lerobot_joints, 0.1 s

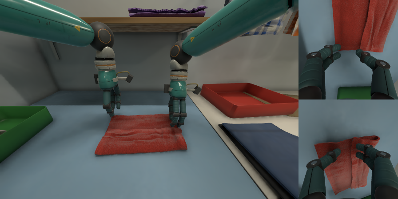R joints 96 29 -110 60 -54 69 35, 494 -93 40, -26 5 -96, -96 -5 26, 36, tips 0 -27 146, 12 26 146, -12 26 147. L joints 83 41 -81 75 -89 79 -126, 517 136 74, -7 0 -100, -100 -5 7, 36, tips 0 27 146, 12 -26 147, -12 -26 147. Torso joints 486. Base. Head 0 29. Camera 199 0 289, 88 0 -48, 0 -100 0
{"right_j1.pos": 95.6, "right_j2.pos": 28.7, "right_j3.pos": -110.4, "right_j4.pos": 60.1, "right_j5.pos": -54.2, "right_j6.pos": 68.7, "right_j7.pos": 35.4, "right_grip.pos": 29, "right_thumb_x.pos": 0.0, "right_thumb_y.pos": -27.3, "right_thumb_z.pos": 145.7, "right_index_x.pos": 11.5, "right_index_y.pos": 26.0, "right_index_z.pos": 146.5, "right_middle_x.pos": -11.5, "right_middle_y.pos": 26.0, "right_middle_z.pos": 146.5, "left_j1.pos": 83.2, "left_j2.pos": 40.8, "left_j3.pos": -80.5, "left_j4.pos": 75.0, "left_j5.pos": -89.5, "left_j6.pos": 79.2, "left_j7.pos": -126.4, "left_grip.pos": 28, "left_thumb_x.pos": 0.0, "left_thumb_y.pos": 27.1, "left_thumb_z.pos": 145.5, "left_index_x.pos": 11.5, "left_index_y.pos": -25.5, "left_index_z.pos": 146.7, "left_middle_x.pos": -11.5, "left_middle_y.pos": -25.9, "left_middle_z.pos": 146.5, "t1.pos": 485.5, "forward.pos": 0.0, "left.pos": 0.0, "turn_left.pos": 0.0, "pan.pos": 0.0, "tilt.pos": 28.7}

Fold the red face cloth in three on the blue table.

{"right_j1.pos": 96.8, "right_j2.pos": 28.1, "right_j3.pos": -110.9, "right_j4.pos": 59.3, "right_j5.pos": -55.8, "right_j6.pos": 67.3, "right_j7.pos": 36.1, "right_grip.pos": 29, "right_thumb_x.pos": 0.0, "right_thumb_y.pos": -27.6, "right_thumb_z.pos": 145.5, "right_index_x.pos": 11.5, "right_index_y.pos": 26.2, "right_index_z.pos": 146.4, "right_middle_x.pos": -11.5, "right_middle_y.pos": 26.4, "right_middle_z.pos": 146.3, "left_j1.pos": 83.0, "left_j2.pos": 40.3, "left_j3.pos": -80.6, "left_j4.pos": 73.9, "left_j5.pos": -90.2, "left_j6.pos": 78.4, "left_j7.pos": -127.0, "left_grip.pos": 28, "left_thumb_x.pos": 0.0, "left_thumb_y.pos": 27.2, "left_thumb_z.pos": 145.5, "left_index_x.pos": 11.5, "left_index_y.pos": -26.1, "left_index_z.pos": 146.1, "left_middle_x.pos": -11.5, "left_middle_y.pos": -25.8, "left_middle_z.pos": 147.0, "t1.pos": 485.5, "forward.pos": -0.1, "left.pos": 0.1, "turn_left.pos": 0.0, "pan.pos": 0.0, "tilt.pos": 28.8}
